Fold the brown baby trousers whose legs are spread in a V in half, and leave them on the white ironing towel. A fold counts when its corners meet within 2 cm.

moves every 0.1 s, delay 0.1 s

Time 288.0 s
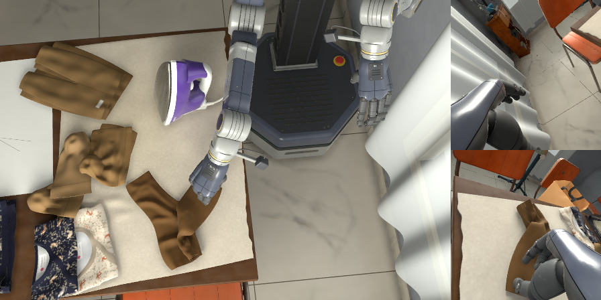C569 R490826340499600497444497417014t515526624i515567625m506543574r490540566l479539559e512775442 L580783387500600500491500600096t515512623i521394624m504394625r487393622l472396602e617778462

R501504501
R500501501500500500500
R500500501
hold
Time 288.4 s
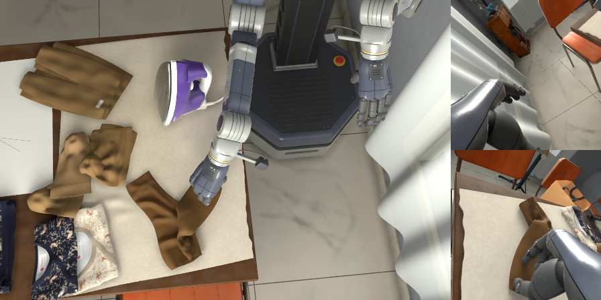C569 R490828340498600498445497417014t515526624i515567625m506543574r490540566l479539559e512775442 L580783387500600500491500600096t515512623i521394624m504394625r487393622l472396602e617778462

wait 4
Rt500505500i500496500
Rt500506500
R501500501i500495500
R501501500t500505500i500495500
Rt500505500i500495500
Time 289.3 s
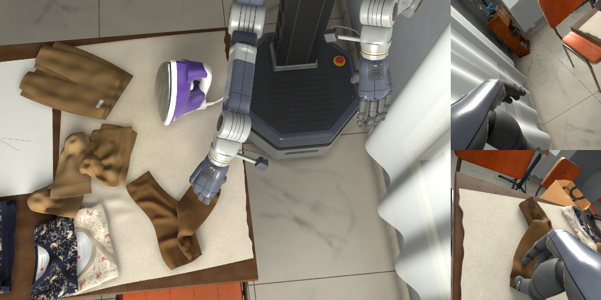C569 R490828340499600498444497417008t515531625i515564625m506543574r490540565l479539559e512775442 L580783387500600500491500600096t515512623i521394624m504394625r487393622l472396602e617778462

R500501501t500506500i500495500
Rt501506500i501494500
Rt501507499i501494500
Rt501508499i501494500
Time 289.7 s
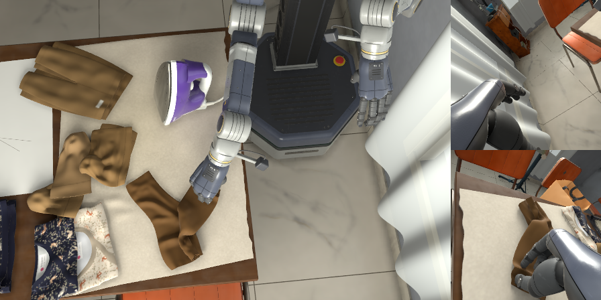C569 R490828340499600498444497417003t515534625i516559626m506543574r490540566l479539559e512775442 L580783387500600500491500600096t515512623i521394624m504394625r487393622l472396602e617778462

Rt501508499i501493499
Ri501493499
Rt500507499i501493498
Rt500503499i501493498
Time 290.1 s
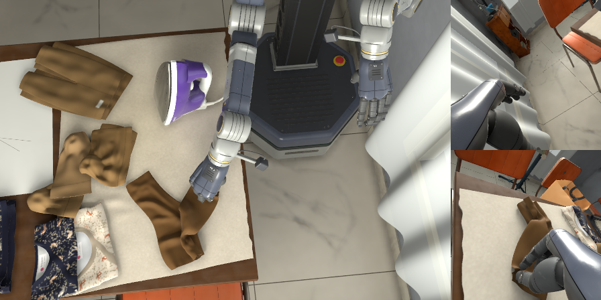C569 R490828340498600498444497417000t515538625i516555626m506543574r490540565l479539559e512775442 L580783387500600500491500600096t515512623i521394624m504394625r487393622l472396602e617778462

R501500501t501506498i501494498
Rt501511496i502489496m500500498r500500499l500500499
Rt501516495i502485495m500500497r500500497l500500497
R500501501t502517494i503484494m500500497l501500497
Ri503484494m500500497r500500497
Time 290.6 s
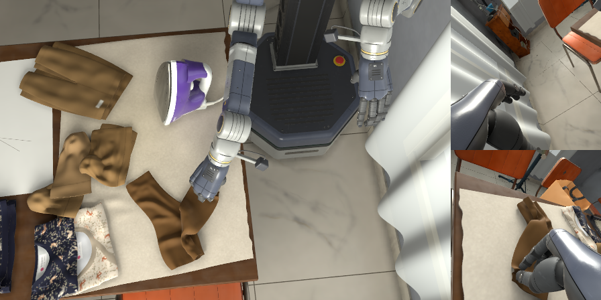C569 R490828340498600498444497417000t515539625i516554626m506543573r490540564l479539558e512775442 L580783387500600500491500600096t515512623i521394624m504394625r487393622l472396602e617778462

Ri503484494m500500497r500500497l501501498
Rt501517494m500500497l500500498
Rm500500497r500500497l500500498
Rm500500497r500500497l500500498
Rm500500497l500501498
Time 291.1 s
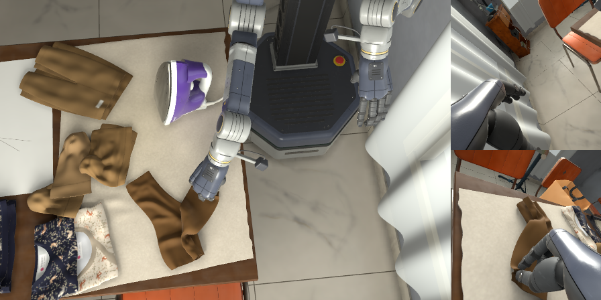C569 R490828340498600498444497417000t516539625i518553626m506544568r491540560l479539554e512775442 L580783387500600500491500600096t515512623i521394624m504394625r487393622l472396602e617778462

Rm500500497r499501498l500501498
R500498501m500500497
R499493500m500501498l500501499
R496488500499502500500r500501499l500501499
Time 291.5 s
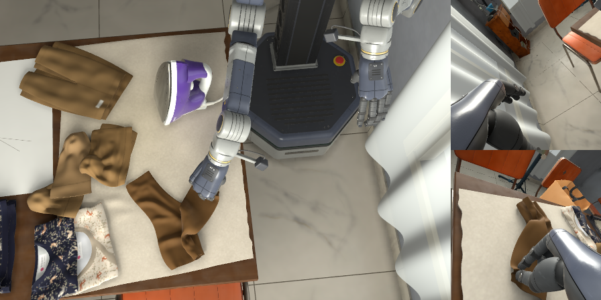C569 R490827340499600498444497417000t516539625i519553626m506544564r490541557l479540552e512775442 L580783387500600500491500600096t515512623i521394624m504394625r487393622l472396602e617778462

R493481499498508499500m500501499
R489477498498514499500r500501499l500501499
R482473497498516499500r500501499
R476470496497516499500 L501500501
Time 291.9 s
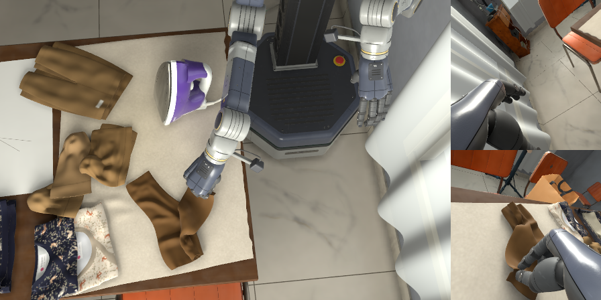C569 R485819339499600495433496426000t516539625i519553626m506545563r490542556l478542551e512775441 L580783387500600500491500600096t515512623i521394624m504394625r487393622l472396602e617778462

R471473496497517498500r500502499
R467478496498517498500
R464483496498516499500
R463488497498516499500
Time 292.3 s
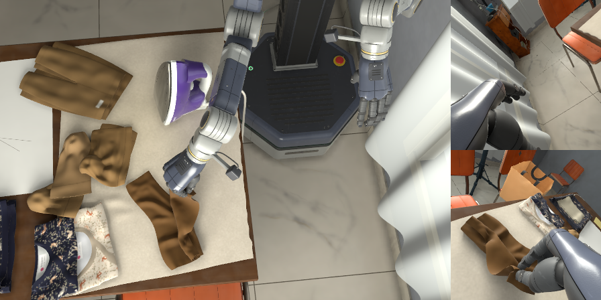C569 R469808337500600491414496448000t515539625i519553626m506545563r490543555l478542551e509770432 L580783387500600500491500600096t515512623i521394624m504394625r487393622l472396602e617778462

R462493498498516499500
R461498499497516499500
R463506501497516499500
R465513504497517499500
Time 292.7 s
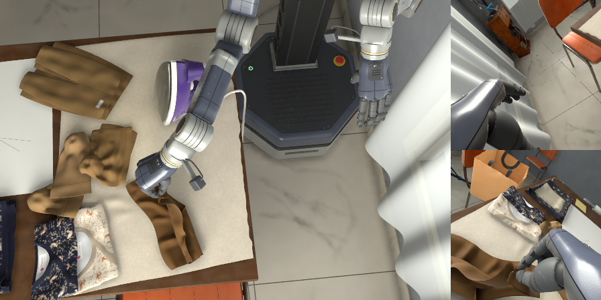C569 R454807336500599488405496468000t515539625i519553626m506545563r490543555l478542551e506766426 L580783387500600500491500600096t515512623i521394624m504394625r487393622l472396602e617778462

R469519508497517499500
R475523510498516499500
R484523510498516499500
R491520510497516499500
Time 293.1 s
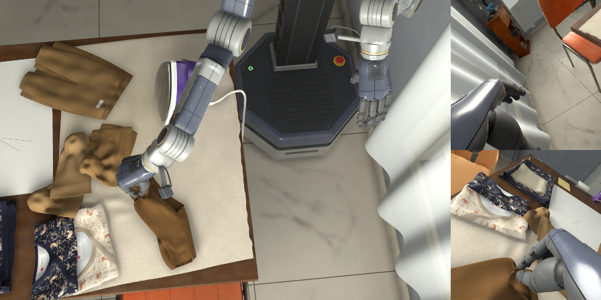C569 R441817339499599485400498493000t515539625i519553626m506545563r490543555l478542551e501761422 L580783387500600500491500600096t515512623i521394624m504394625r487393622l472396602e617778462

R496516509497516499500
R499511507498515499500
hold
R501500502499502500500
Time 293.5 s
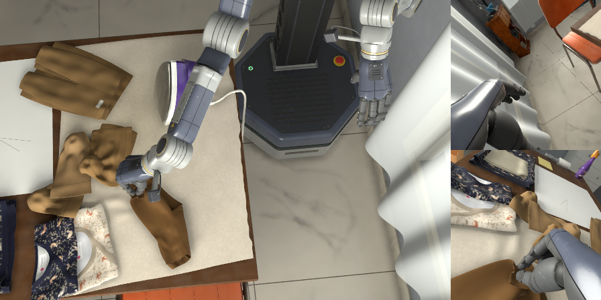C569 R439823341497598482401500516000t515539625i519553626m506545563r490543555l478542551e499757418 L580783387500600500491500600096t515512623i521394624m504394625r487393622l472396602e617778462

hold
hold
hold
R502499499499500500500
R503500496498500501500
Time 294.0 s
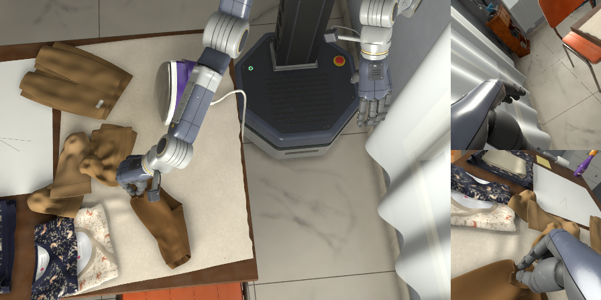C569 R439824342497598481401500517000t515539625i519553626m506545563r490543555l478542551e499757418 L580783387500600500491500600096t515512623i521394624m504394625r487393622l472396602e617778462

R504500495497500501500
R503500496497500500500
R502499498498500500500
hold
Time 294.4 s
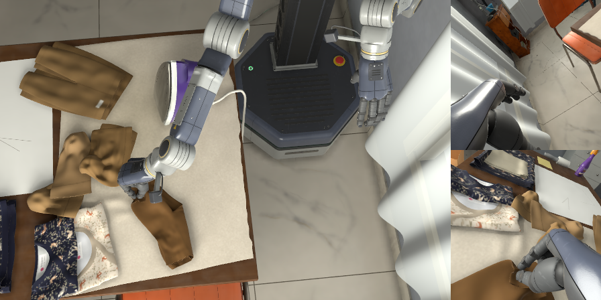C569 R440824339496597477401500517000t515539625i519553626m506545563r490543555l478542551e499756417 L580783387500600500491500600096t515512623i521394624m504394625r487393622l472396602e617778462

hold
R501499502
hold
Rt501509496i499492496m500500503r500499502l500499501
Rt501497499i498505499m500499506r500498506l501498505
Rt501488499i497513499m500497509r500498506l501497506
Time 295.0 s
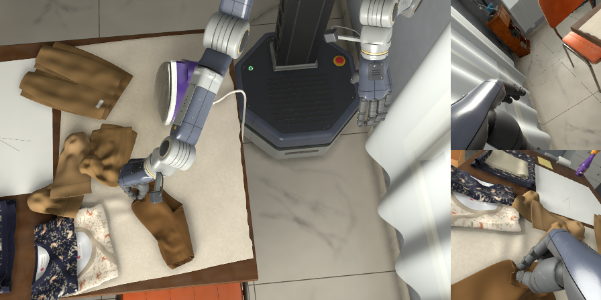C569 R440824339496597477401500517000t514539624i517554626m506544565r490542558l478541552e500756418 L580783387500600500491500600096t515512623i521394624m504394625r487393622l472396602e617778462

Rt501486500i498515499m500499507r500498508l501498507
Ri498512500m500500505
Rt500495500i499505500m500500502r500499503l500500502
Rt500499500m500501502r500500502l500500501
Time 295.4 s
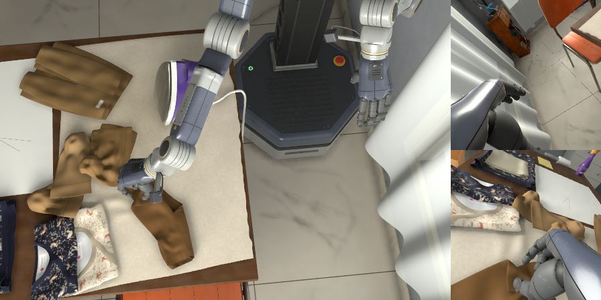C569 R440824339496597477401500517014t515526624i515568625m506543573r490540565l479539559e500756418 L580783387500600500491500600096t515512623i521394624m504394625r487393622l472396602e617778462

hold
hold
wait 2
R502488501
R505476500
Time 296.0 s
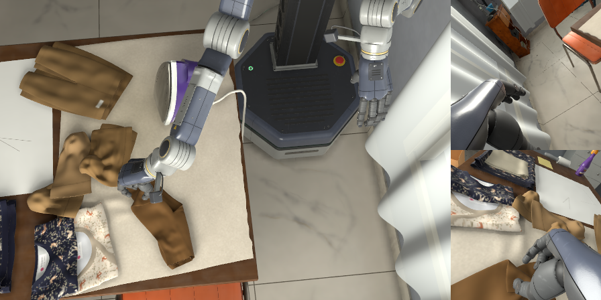C569 R440824339496597477401500517015t515526624i515568625m506544574r490540566l479539560e500756418 L580783387500600500491500600096t515512623i521394624m504394625r487393622l472396602e617778462

R513468499502500500500
R521465497504499500500
R530466495504499499500
R538469493504499499500
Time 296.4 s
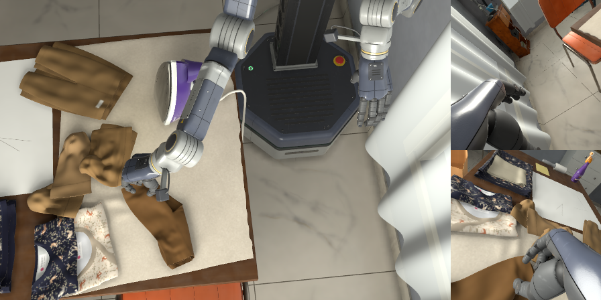C569 R447810338496598480401500516015t515526624i515568625m506544574r490540566l479539560e503758418 L580783387500600500491500600096t515512623i521394624m504394625r487393622l472396602e617778462

R543474492504499499500
R546478492505499499500
R547481491505500499500
R547484491504500500500
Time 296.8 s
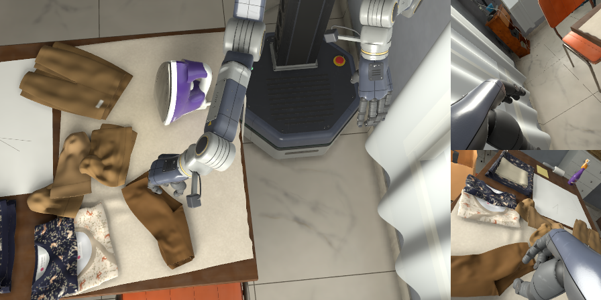C569 R466799334498599487401500515015t515526624i515568625m506544574r490540566l479539560e510757415 L580783387500600500491500600096t515512623i521394624m504394625r487393622l472396602e617778462

R543488493504499500500
R537491494505499499500
R528493495505499499500
R521495496504499499500
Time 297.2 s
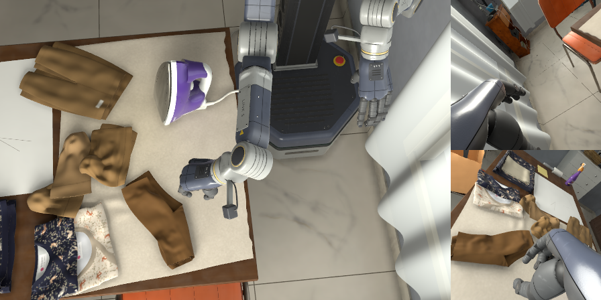C569 R484795330499600493401499514015t515526624i515568625m506544574r490540566l479539560e517752409 L580783387500600500491500600096t515512623i521394624m504394625r487393622l472396602e617778462

R511497499
hold
hold
hold
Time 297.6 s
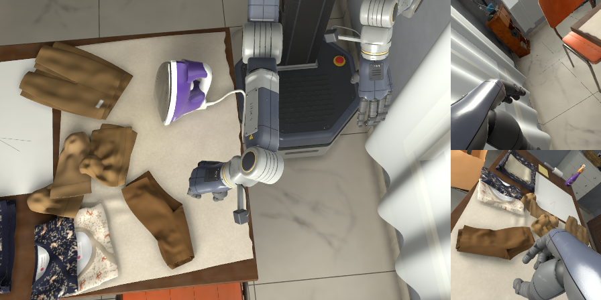C569 R488794329499600496401500513015t515526624i515568625m506544574r490540566l479539560e519748407 L580783387500600500491500600096t515512623i521394624m504394625r487393622l472396602e617778462

R501499501
R501500501
R501504501e498503498 L501504501e500505499
R500512501e498511498 L500513501e500513499
R500519502e500517499 L500520501e500519500
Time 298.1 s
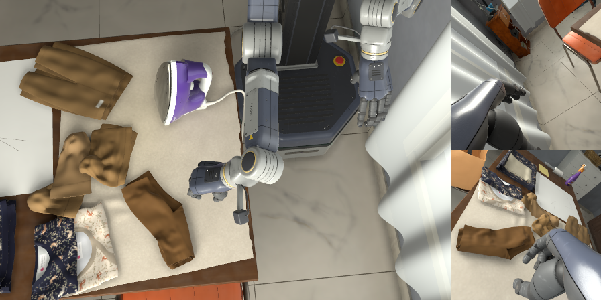C569 R488795329499600496401500513015t515526624i515568625m506544574r490540566l479539560e519749407 L580784387500600500491500600096t515512623i521394624m504394625r487393622l472396602e617779462

R501523501e500519499 L501523501e501521502
R501524501e500519499 L501524501e501521502
R500520502e500518499 L501521501e500520500
R501513502e500517498 L500514501e498518497
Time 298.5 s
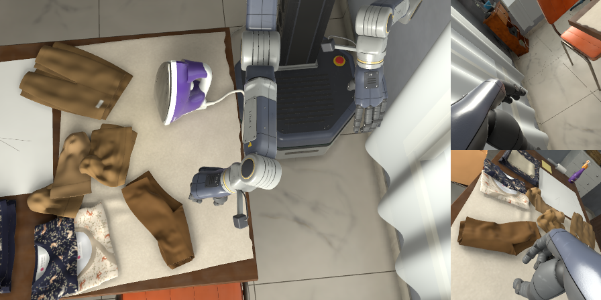C569 R488805329499600496401500513015t515526624i515568625m506544574r490540566l479539560e519758407 L580794387500600500491500600096t515512623i521394624m504394625r487393622l472396602e617788463

R501505501e500510498 L500505501e497512495
hold
L501499501
hold
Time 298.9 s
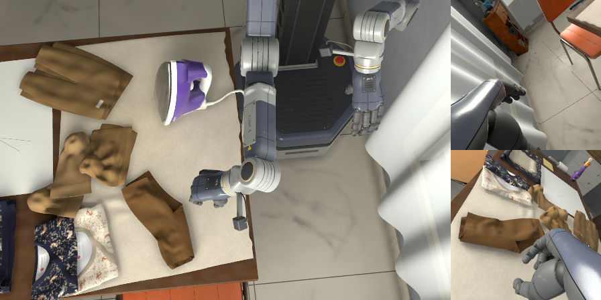C569 R488809329499600496401500513015t515526624i515568625m506544574r490540566l479539560e519763407 L580797387500600500491500600096t515512623i521394624m504394625r487393622l472396602e616793462

hold
R491500499499494499500
R481500496497487498500
R473500495495485498500
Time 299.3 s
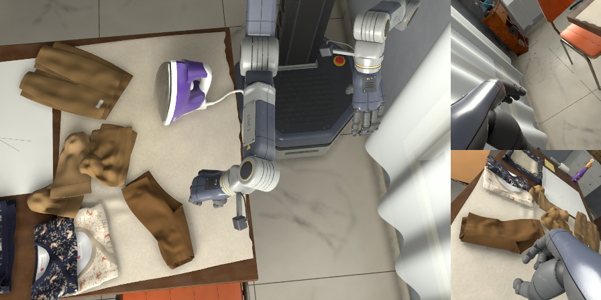C569 R486809329500600496400501509015t515526624i515568625m506544574r490540566l479539560e518764408 L580798387500600500491500600096t515512623i521394624m504394625r487393622l472396602e617793462

R468501493495485498500
R464503491496485498500
R462505490496485498500
R461508490495485498500
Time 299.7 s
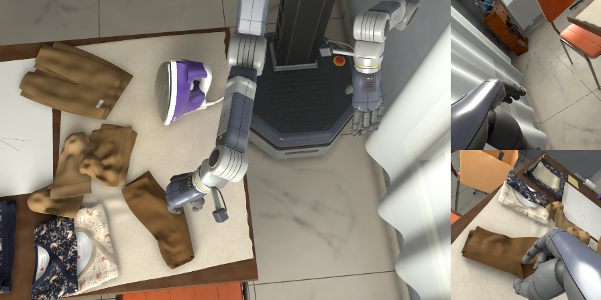C569 R472810325505599490401504486015t515526624i515568625m506544574r490540566l479539560e511768412 L580798387500600500491500600096t515512623i521394624m504394625r487393622l472396602e617793462

R462512490495486498500
R467517491495486498500
R473520493495485498500
R483521496495485498500
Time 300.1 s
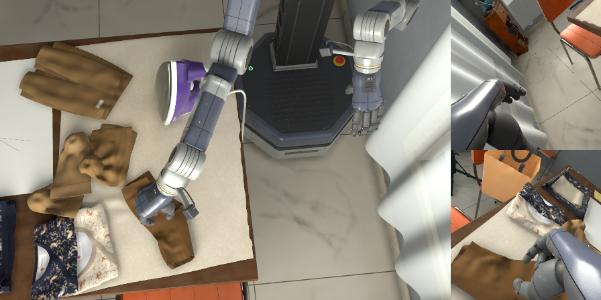C569 R454817320512598485408506461015t515526624i515568625m506544574r490540566l479539560e499766412 L580798387500600500491500600096t515512623i521394624m504394625r487393622l472396602e617793462

R491518498495486498500
R497515500497492499500
R500511502
R501507501 L501500501
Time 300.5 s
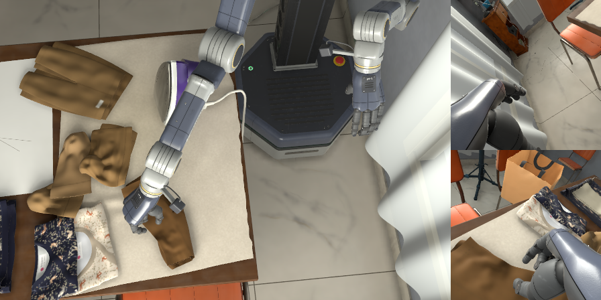C569 R450825319517597483416506447015t515526624i515568625m506544574r490540566l479539560e497765413 L580798387500600500491500600096t515512623i521394624m504394625r487393622l472396602e617793462

R501506502
R501502501
hold
hold
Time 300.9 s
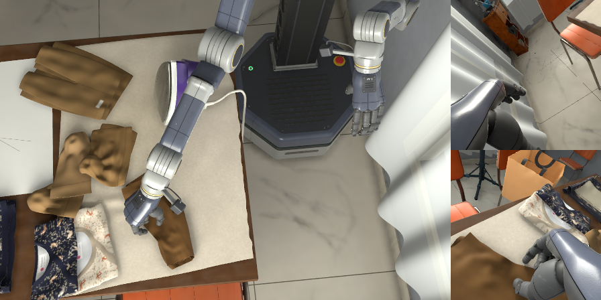C569 R451828319517597483416506447015t515526624i515568625m506544574r490540566l479539560e496765413 L580798387500600500491500600096t515512623i521394624m504394625r487393622l472396602e617793462

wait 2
Rt500501500
hold
Rt500505500i500496500
hold
Rt500505500i500496500
Rt500504500i500496500
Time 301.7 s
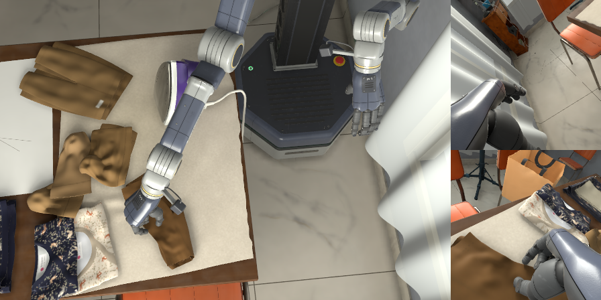C569 R451828319517597483415506447011t515529624i515566625m506544574r490540566l479539560e496765413 L580798387500600500491500600096t515512623i521394624m504394625r487393622l472396602e617793462

Rt500504500i500496500
Rt500505500i501496500
Rt500505500i501496500
Rt500505500i501496500
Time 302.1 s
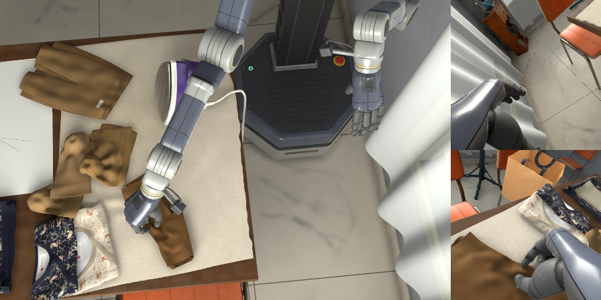C569 R451828319517597483415506447005t515533625i515561625m506544574r490540566l479539560e496765413 L580798387500600500491500600096t515512623i521394624m504394625r487393622l472396602e617793462

Rt500505500i500496500
Rt500506499i500496500
Rt500506499i500496500
Rt499506499i500495500
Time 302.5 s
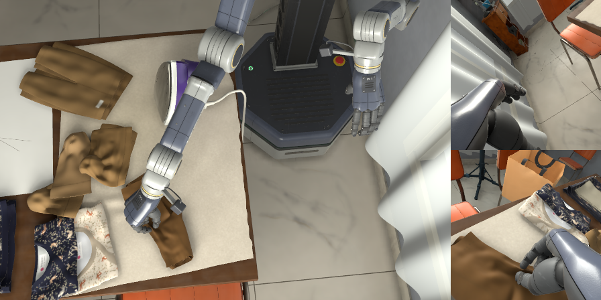C569 R451828319517597483415506447000t516538625i516557625m506544574r490540566l479539560e496765413 L580798387500600500491500600096t515512623i521394624m504394625r487393622l472396602e617793462

Rt499504500i500495500
Rt500505500i501494499
Rt500506500i501492498
hold
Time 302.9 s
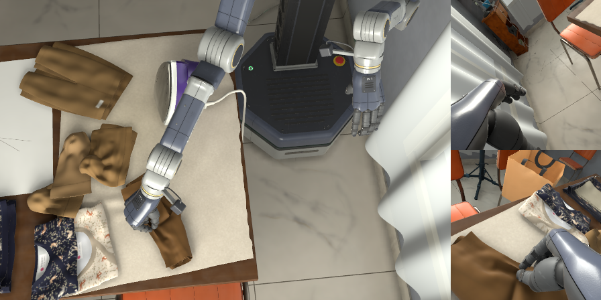C569 R451828319517597483415506447000t515541625i516554626m506544574r490540566l479539560e496765413 L580798387500600500491500600096t515512623i521394624m504394625r487393622l472396602e617793462

Rt500505498r500500499
Rt501512496i502488496m500500498r500500498l500501498
Rt502517494i503484494m500500497r500500497l501500497
Rm500500497r500500497
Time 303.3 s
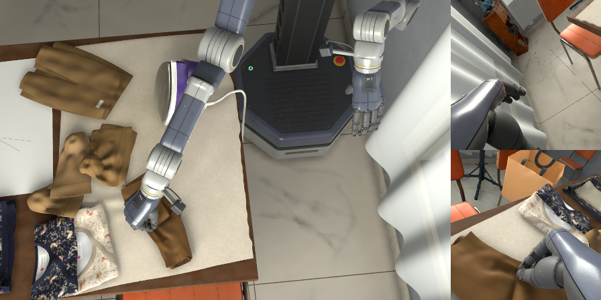C569 R451828319517597483415506447000t515541625i517551626m506544574r490540566l479539559e496765413 L580798387500600500491500600096t515512623i521394624m504394625r487393622l472396602e617793462

Rt502518494m500500497r500500497l501501497
Rm500500497r500500497l501500498
Rm500500497r500500497l500500498
Rm500500497r500500497l500500498
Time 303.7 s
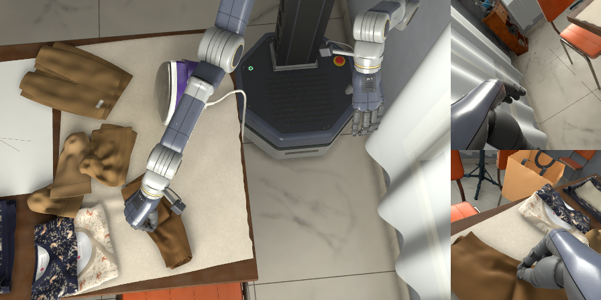C569 R451828319517597483415506447000t514542626i519550625m506544570r490540562l479540555e496765413 L580798387500600500491500600096t515512623i521394624m504394625r487393622l472396602e617793462

Rm500500497l500500498
R502499502m500500497r500501497l500501498
R504499503m500500497l500501498
R506499503m500500497
